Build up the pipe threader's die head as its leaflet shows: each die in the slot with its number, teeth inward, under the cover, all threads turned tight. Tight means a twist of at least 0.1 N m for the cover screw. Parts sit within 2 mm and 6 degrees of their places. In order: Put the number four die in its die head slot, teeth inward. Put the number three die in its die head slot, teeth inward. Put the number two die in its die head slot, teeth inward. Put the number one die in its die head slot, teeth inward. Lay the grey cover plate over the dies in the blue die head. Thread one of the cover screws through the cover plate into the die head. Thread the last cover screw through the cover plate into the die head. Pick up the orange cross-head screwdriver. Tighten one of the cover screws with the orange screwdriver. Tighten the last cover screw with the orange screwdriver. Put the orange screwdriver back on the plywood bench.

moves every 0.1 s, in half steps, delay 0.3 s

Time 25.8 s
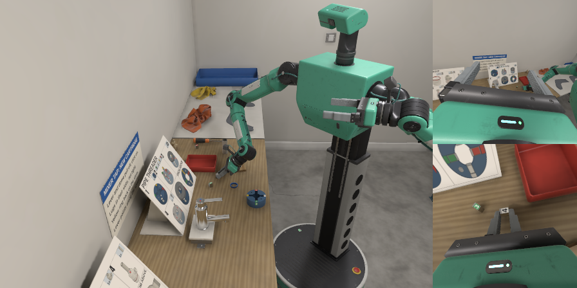C530 R491755601430571509513500599019e522682683 L578599470412506546547507588110e701651441

R501502501
R501506501
R501508501
R501508501
R501506501
R501506501
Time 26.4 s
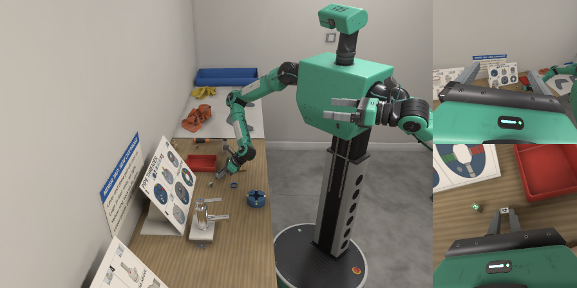C530 R491756602430571509513500599019e522682683 L578599470412506546547507588110e701651441

R501506501
R501498501
hold
hold
hold
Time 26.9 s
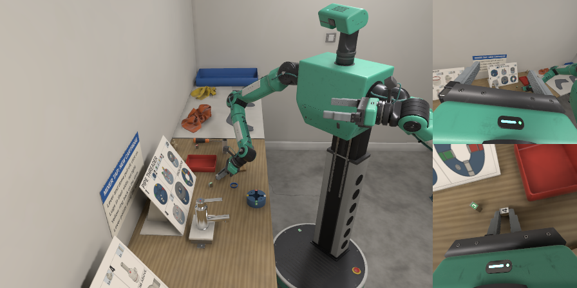C530 R491757601429570509513500599019e523683682 L578599470412506546547508588110e701651441

hold
hold
R501498501500500500515
hold
hold
hold
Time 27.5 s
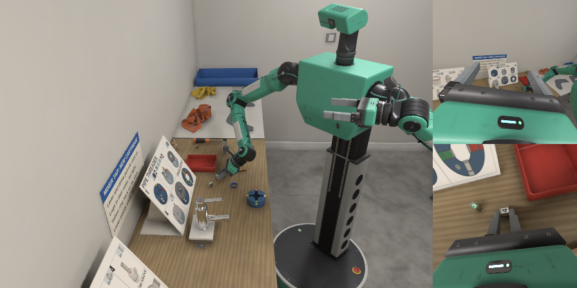C530 R491757601430571509513500599019e523683682 L578599470412506546547507588110e701651441

R501490501
R501464501
R501446501501498499500
R501450501507490493500
R503464503517478483500
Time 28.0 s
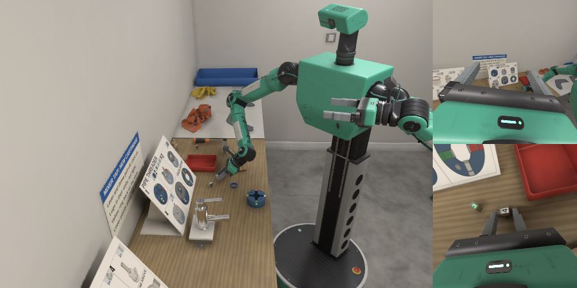C530 R491756601430571509513500599034e523683682 L578599470412506546547507588110e701651441

R503478500526462469500
R506488500532448461500
R506494500532438458500
R506494500531432459500
R503494500528428462500
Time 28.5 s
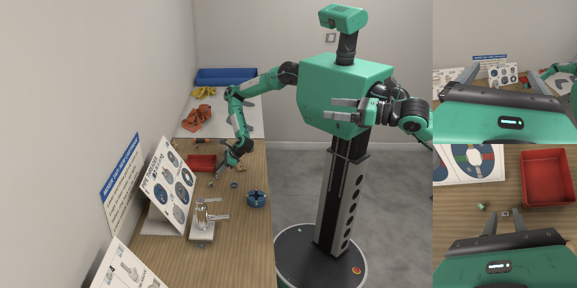C530 R491746602438578507497488599034e519674686 L578599470412506546547507588110e701651441

R503496500524428463500
R500496503521426463500e482464497
R500496503516426464500
R499498501511430467500
R499502501505438469500
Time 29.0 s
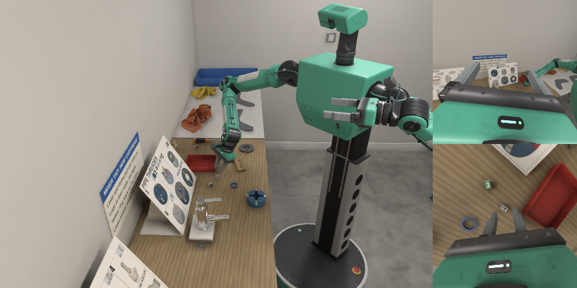C530 R492745601468595502434476571034e513662688 L578599470412506546547507588110e701651441

R493504504502452475500
R491506502500468484500
R496510501499484493500
R501510501500496497500
R503506503
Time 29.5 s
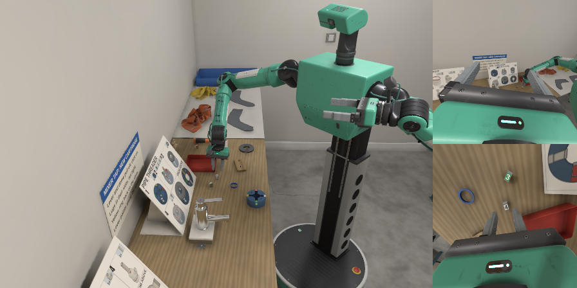C530 R491745602496600500402496520034e510657687 L578599470412506546547507588110e701651441

R501502501
hold
R501500501
hold
hold
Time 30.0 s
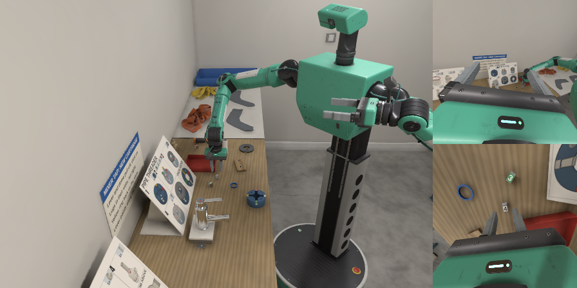C530 R490747602500600500401500514034e510658686 L578599470412506546547507588110e701651441

R501518501500500500492
R501538501501498501500
R501542501
R501530501
R500516503
R501506501
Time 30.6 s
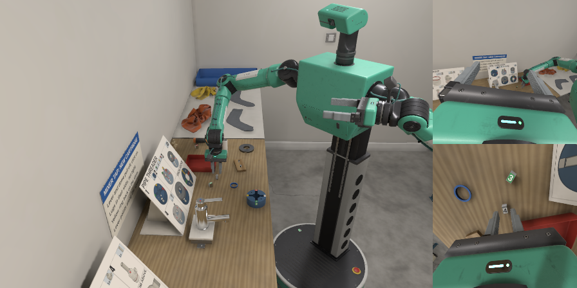C530 R490751602500600500401500513026e510660685 L578599470412506546547508588110e701651441

hold
hold
hold
R501498501500500500474
hold
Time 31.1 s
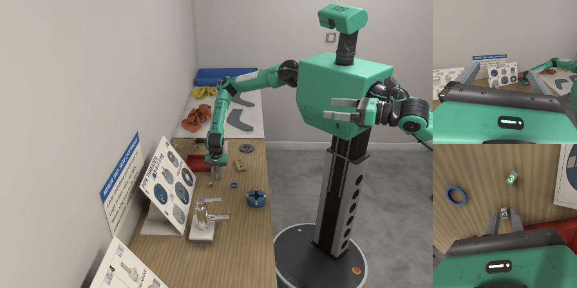C530 R490756602500600500401500513026e510662684 L578599470412506546547507588110e701651441

hold
hold
R501482501499504501500
R500452500498508504500
R505420493493522514500
R513396481485538532500
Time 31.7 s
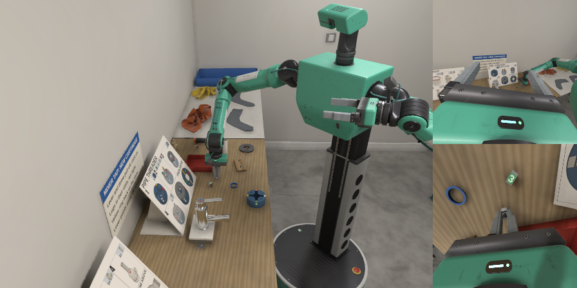C530 R490756602500600500401500513011e510662684 L578599470412506546547507588110e701651441

R533404462478552535500
R562434437472560525500e498512491
R581466420470564508500e492550464
R589486413471566494500e493576444
R595498414473570484500
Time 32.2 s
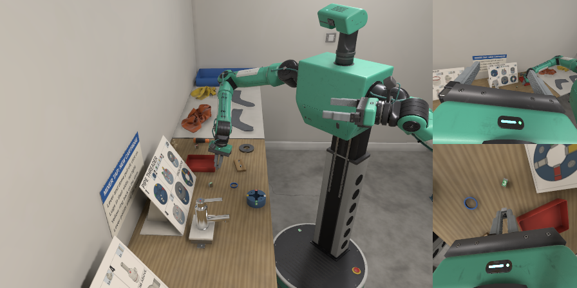C530 R493736598480598493409484539011e512655690 L578599470412506546547508588110e701651441

R596500415474570480500
R599500415479568476500
R599500418489566470500
R598504421504562465500e522596377
R594510428519554464500e524586361
